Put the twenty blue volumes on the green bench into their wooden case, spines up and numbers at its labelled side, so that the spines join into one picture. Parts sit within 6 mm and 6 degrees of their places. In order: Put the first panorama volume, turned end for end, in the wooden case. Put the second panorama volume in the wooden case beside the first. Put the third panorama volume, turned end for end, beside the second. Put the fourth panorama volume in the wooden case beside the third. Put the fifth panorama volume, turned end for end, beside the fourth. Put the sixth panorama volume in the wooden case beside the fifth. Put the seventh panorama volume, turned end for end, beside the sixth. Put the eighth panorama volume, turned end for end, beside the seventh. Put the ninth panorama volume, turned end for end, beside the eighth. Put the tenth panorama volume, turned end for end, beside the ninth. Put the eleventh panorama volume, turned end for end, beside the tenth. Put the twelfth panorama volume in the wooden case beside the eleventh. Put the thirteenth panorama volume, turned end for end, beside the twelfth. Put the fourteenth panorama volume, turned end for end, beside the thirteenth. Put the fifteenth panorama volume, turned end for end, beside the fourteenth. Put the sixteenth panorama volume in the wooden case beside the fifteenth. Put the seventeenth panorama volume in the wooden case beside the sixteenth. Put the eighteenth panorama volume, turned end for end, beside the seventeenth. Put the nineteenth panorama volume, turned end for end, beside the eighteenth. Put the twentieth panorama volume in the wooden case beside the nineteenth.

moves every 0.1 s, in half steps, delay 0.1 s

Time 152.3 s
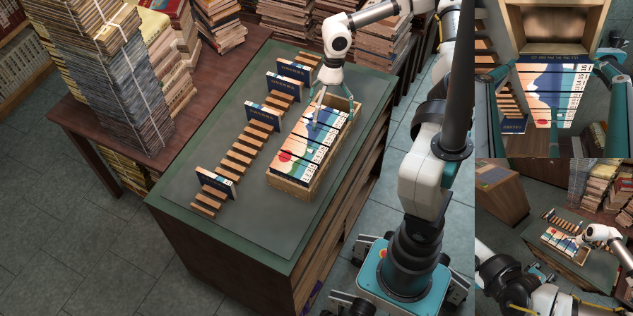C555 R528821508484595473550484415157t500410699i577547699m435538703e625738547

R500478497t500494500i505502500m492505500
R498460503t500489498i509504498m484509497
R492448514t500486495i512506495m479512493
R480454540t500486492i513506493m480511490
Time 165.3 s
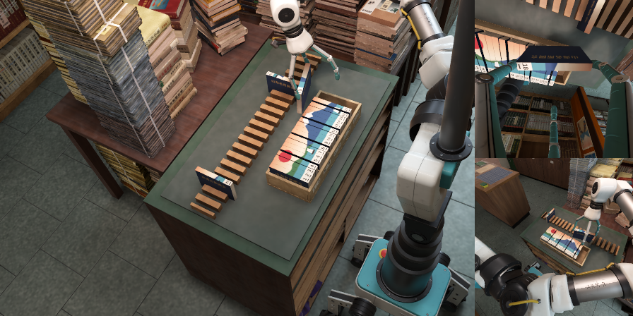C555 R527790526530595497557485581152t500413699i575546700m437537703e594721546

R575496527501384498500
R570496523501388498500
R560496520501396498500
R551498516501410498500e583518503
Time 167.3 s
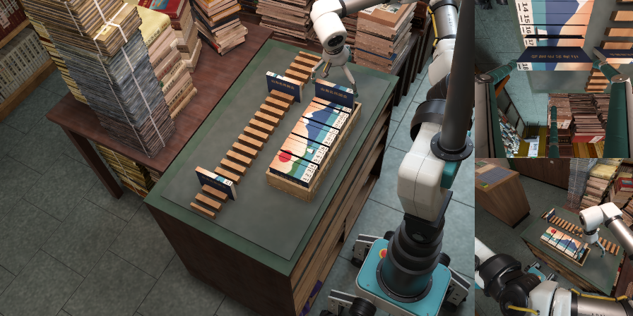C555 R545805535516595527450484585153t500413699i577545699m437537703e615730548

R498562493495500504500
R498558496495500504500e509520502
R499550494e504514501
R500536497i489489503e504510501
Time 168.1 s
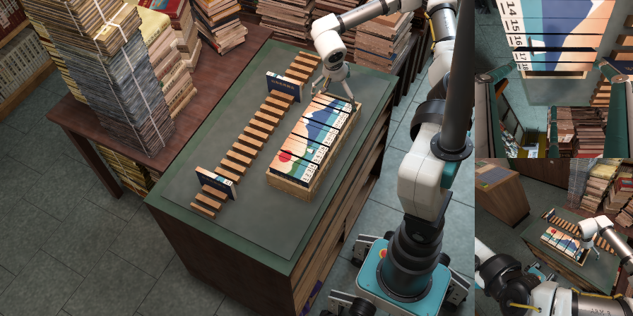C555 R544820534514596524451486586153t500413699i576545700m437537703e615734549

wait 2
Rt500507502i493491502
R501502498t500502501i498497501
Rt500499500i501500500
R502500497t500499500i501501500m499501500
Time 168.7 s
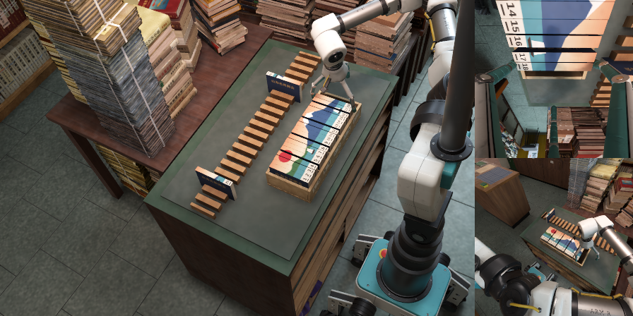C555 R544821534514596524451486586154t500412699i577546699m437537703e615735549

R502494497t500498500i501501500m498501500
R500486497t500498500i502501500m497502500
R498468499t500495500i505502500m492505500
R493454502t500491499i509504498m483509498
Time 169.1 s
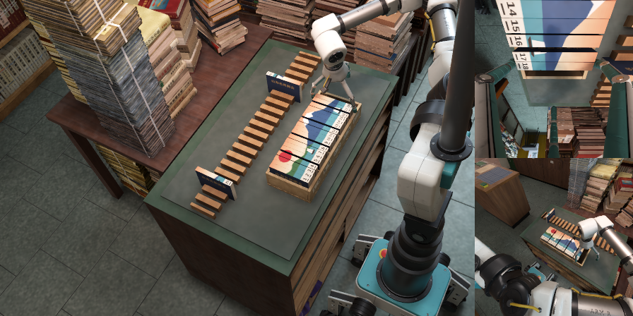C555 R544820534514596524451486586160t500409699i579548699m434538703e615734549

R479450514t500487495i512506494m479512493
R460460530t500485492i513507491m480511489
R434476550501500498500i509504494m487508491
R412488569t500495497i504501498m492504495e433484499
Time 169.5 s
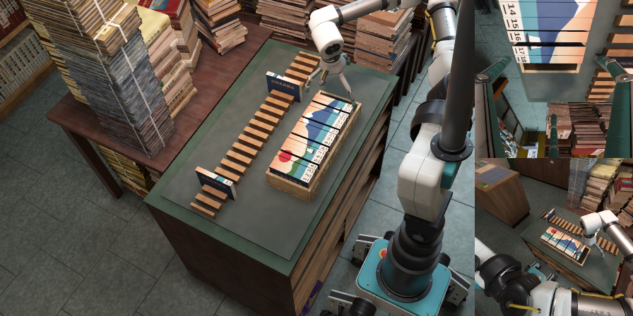C555 R540812538514596524451486586175t500393693i593555692m410552695e611732549

R397494583503500500500m497502498e424486498
R389496589e412486493
R388498591
R389498589
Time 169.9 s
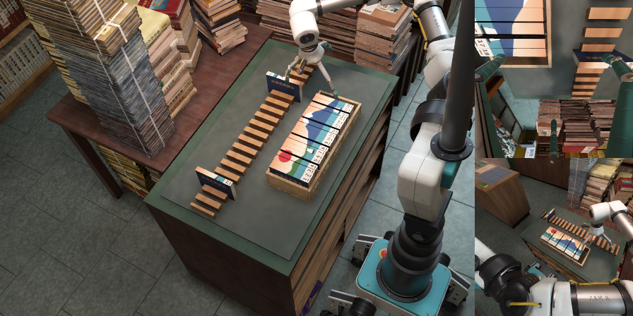C555 R522812553515596524451487586175t500390691i595555692m405555691e596729548

R401500581
R416504567503500502500
R439514547
R463522529
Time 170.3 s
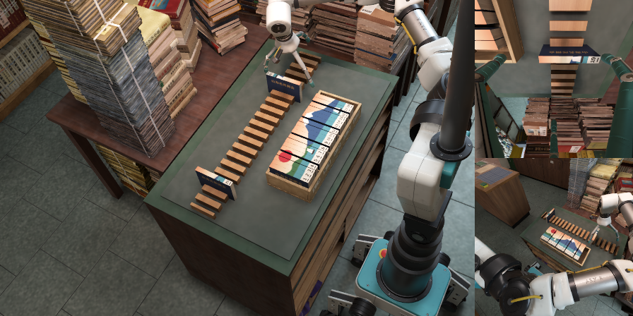C555 R506812566516596524451487586175t500390691i595555692m405555691e584730546

R483522512
R495516504
hold
hold
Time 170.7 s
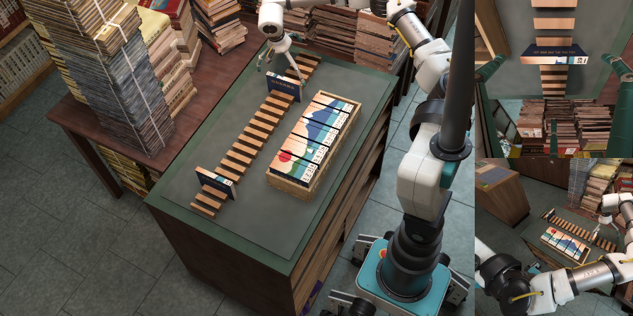C555 R501817570515596525451485586175t500390691i595555692m405555691e579732545

hold
R501508496t500503502i496498502m501499501
R501520498501500498500t500509506i491495506m506496505
R501528498t500512507i489494507m509494507
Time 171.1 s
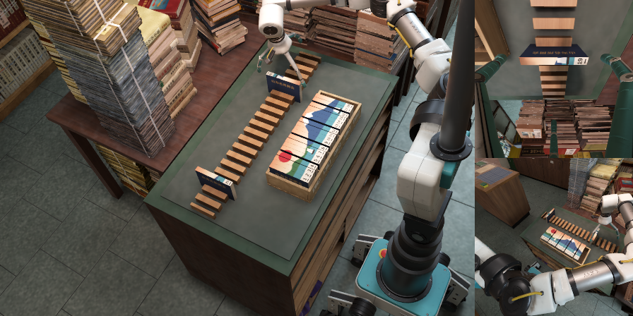C555 R501818570515596525451485586175t500394694i591553694m407554693e578733545

R501528498t500512506i490495506m510494507
R501518498t500512503i491495503m510494504
Rt500510501i491495501m510495502
Rt500512500i490494500m510494500
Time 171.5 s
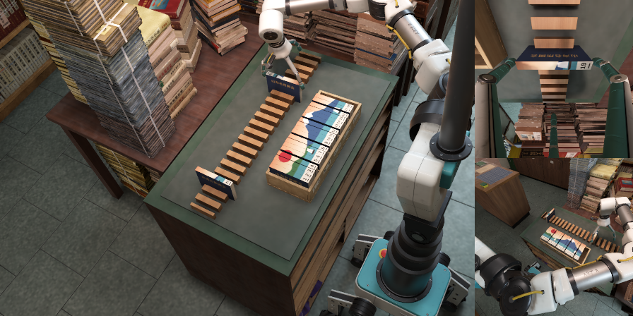C555 R501822571516595525451485586168t500410700i578545700m421545700e578735545

Rt500499500i495497500m510495500
Rt500502501i496496502m502499501
R501494496t500507502i490492504m505497503
R501486496t500511503m505497503
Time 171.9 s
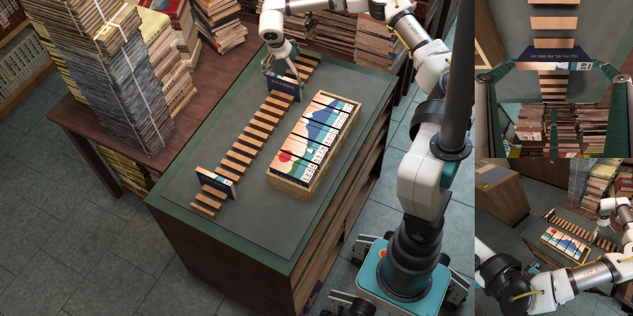C555 R501823571516595525451485586162t500411699i576545699m427542700e578735545

R501472496t500511502i489491503m508496502
R500442497i490489503
R502414497500502500500i490488503
R506386492500508500500t500508502i491487503
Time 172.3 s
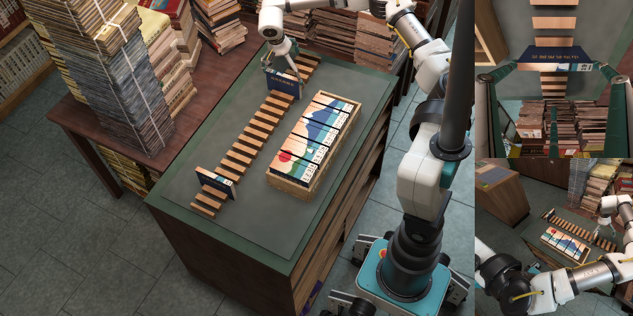C555 R501815571516595525451485586153t500414700i575547700m435538703e578732545

R515372486500520500500e510448493
R529378475500540500500e510452493
R545398464500562500500e515460494
R559430449500586500500
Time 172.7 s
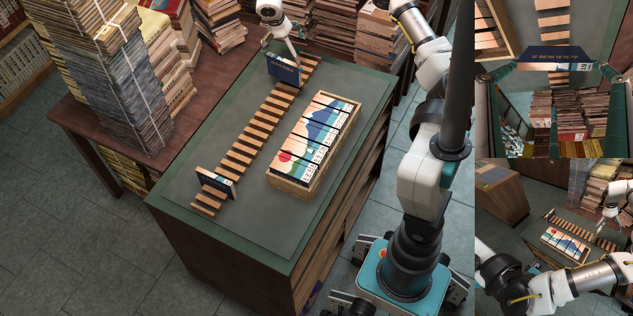C555 R506794567520596522470485594154t500413700i575546700m436538703e581723544

R568460441500602500500
R569480432498612499500e536504509
R568490431498614499500e541498509
R563494427498616499500e550500510
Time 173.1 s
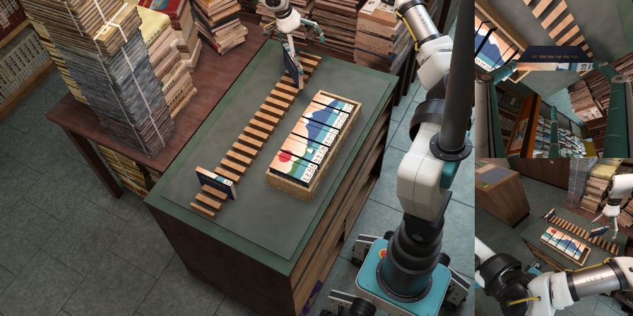C555 R518789555529596505533485593154t500413700i575546700m436538703e587721545

R557498428498616499500e559506512
R549496429498616499500
R546496429500616500500
R541496433498616499500i491487503
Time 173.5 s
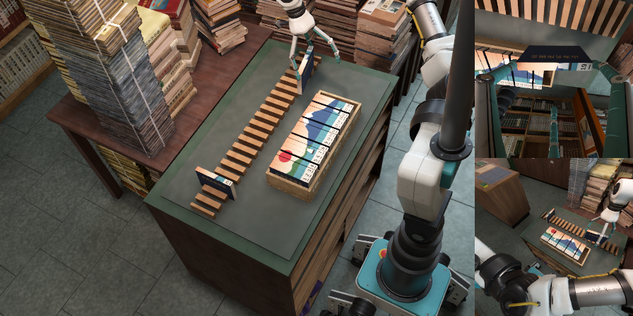C555 R527789541525596485586485549154t500413700i575546700m436538703e598723547

R537496438498616499500
R534496443498616499500e595524504
R531496446500616500500
R530496450500616500500
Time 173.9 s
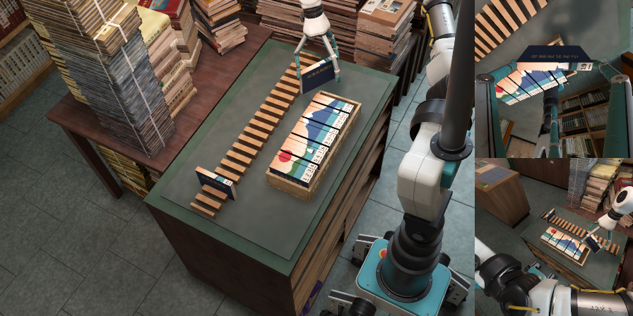C555 R532789530509596472597485481154t500413700i576545700m436538703e615727548

R528496456497614500500
R525498464497604500500
R522500471497592500500
R516504479500568500500
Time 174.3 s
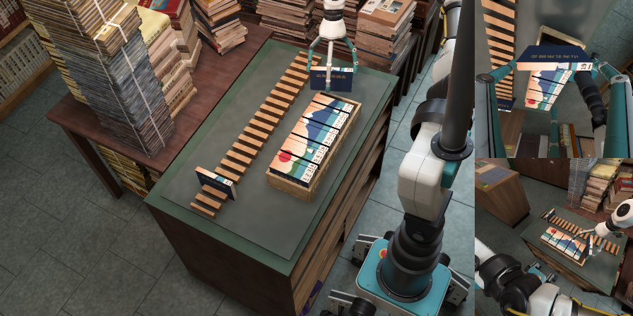C555 R536790524489595471566485426154t500413700i576545700m436538703e631733546

R511510486500544500500
R505512494500522500500
R502510497
hold
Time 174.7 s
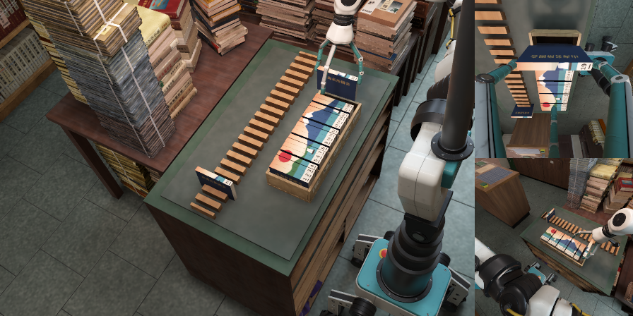C555 R536792523484595474549485414154t500413700i576545700m436538703e636736544

R501500496501500498500
Rt499509502i491487503
hold
R501496498
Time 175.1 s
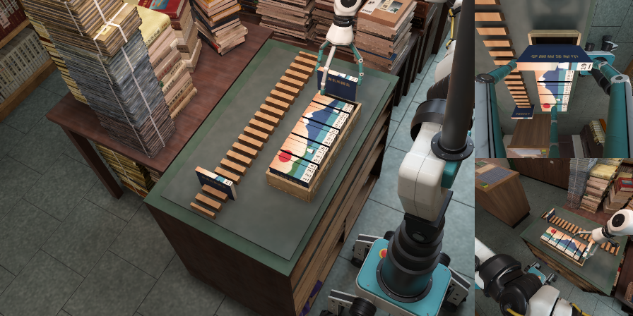C555 R536792522484595474549485414154t500413700i576545700m436538703e636736545

hold
hold
R501502496500500500500
R502512497497500500500
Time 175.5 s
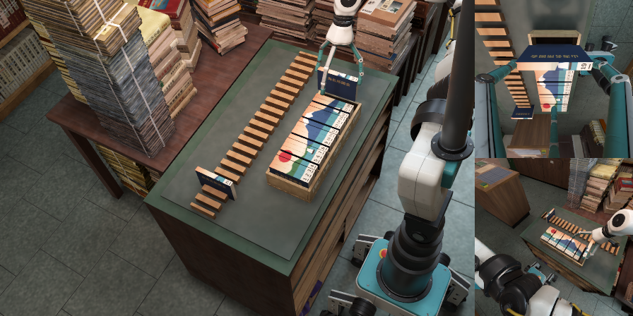C555 R536793523484595474549485414154t500413700i576545700m436538703e636736545

R502524497
R501534498
R499542494
R498546493
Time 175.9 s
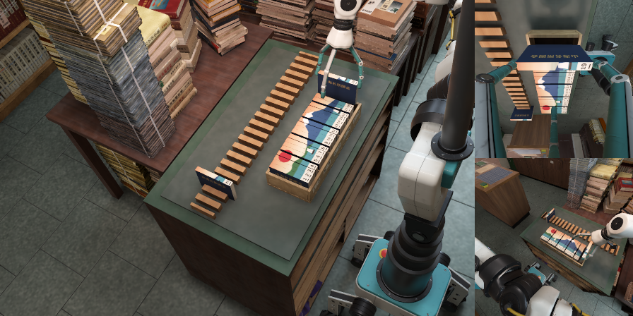C555 R537798522484595472549483414154t500413700i576545700m436538703e637738544

R498552493
R499556494499500502500
R499560494
R499560494498500503500
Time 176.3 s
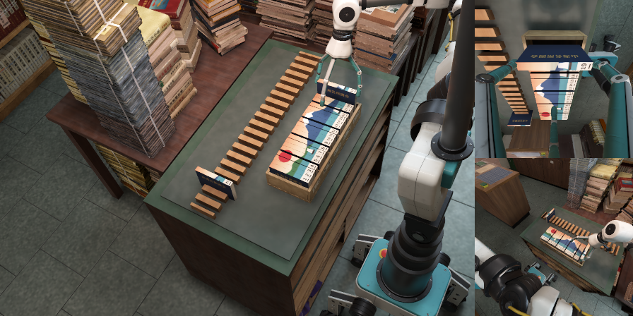C555 R536809522484594472549483415154t500413700i576545700m436538703e637740544

R499554494498500503500
R501548496498500503500
R500534497
R500522497
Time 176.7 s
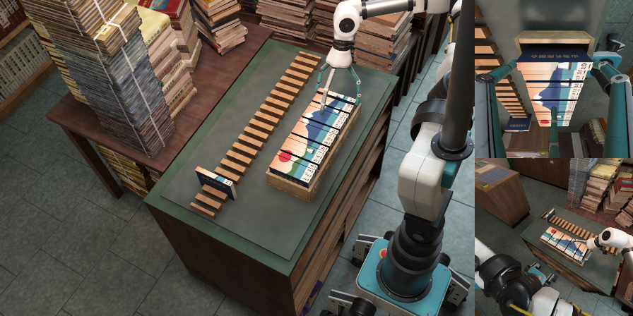C555 R536818521482594470550482415154t500413700i576545700m436538703e638742544

hold
hold
hold
R501502498t500505501i495494502
R501502498500500500500t500501500i500500501
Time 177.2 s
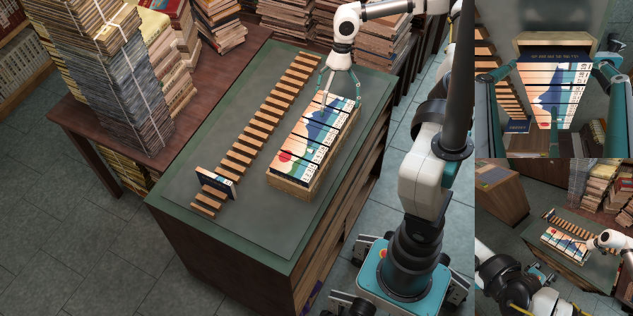C555 R536820521482594470550482415154t500413700i576545700m436538703e637742545

Rt500499500i501500500m499501500
R501500496t500498500i501500500m498501500
R501492496t500498500i502500500m497502500
R501482496t500497500i502501500m497502500
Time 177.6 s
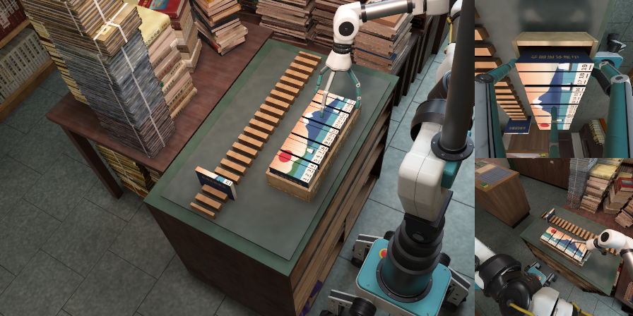C555 R536820521482594470550482415159t500410699i578547700m434539703e637742545

R496464495t500492500i507503499m488507499
R490450490t500487496i511505495m481510494e493486502
R470452477t500485493i514507492m478512490e470478510
R447466460t500489493m484509491e446470514
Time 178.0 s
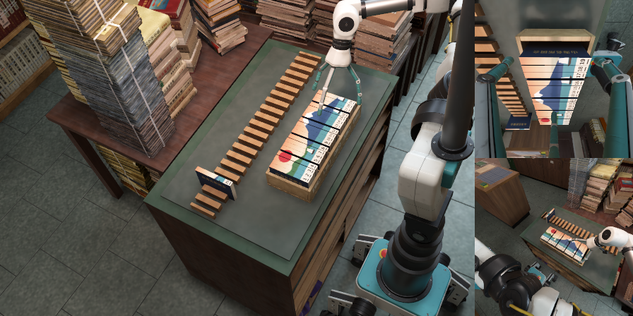C555 R534813520482594470550482415175t500396695i589552695m415549698e636740545

R416482441501500498500t500494496m491505494e411462518
R394490427m496502497
R380496416503500500500
R375498410
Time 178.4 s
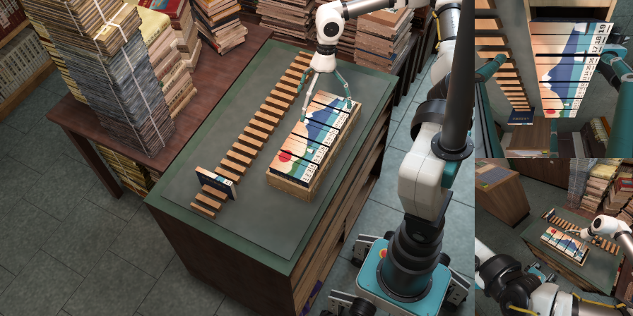C555 R517811509483594471550482415175t500390691i595555691m406555691e615733548

R375498410502500501500
R375498410502500501500e352472483
R374498412
R374498412503500500500
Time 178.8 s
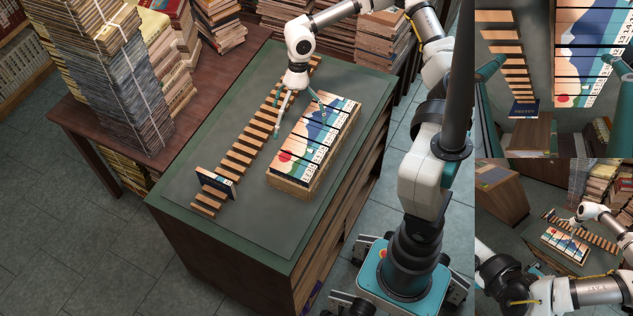C555 R494811494484595472550483415175t500390691i595555691m405555691e587727546

R374498412
R374498412
R374498412502502501500e368500435
R374498412e370500424
